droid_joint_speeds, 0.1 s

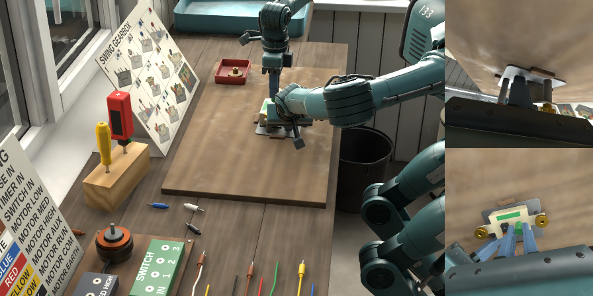R joints 90 15 -91 86 90 -89 74, 470 -11 99, 0 0 -100, -5 -100 0, 14. L joints 94 45 -119 111 -70 26 143, 423 59 37, 8 -67 -74, 99 13 -1, 0. Torso joints 290. Base. Camera 288 1635 973, 16 -83 -54, -98 -18 -2

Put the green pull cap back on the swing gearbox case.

[-0.06, -0.01, -0.03, -0.01, -0.05, 0.05, 0.01, 1.00, -0.01, 0.00, 0.01, -0.02, 0.02, 0.01, -0.02, 1.00, 0.000, 0.000, 0.000, 0.00]
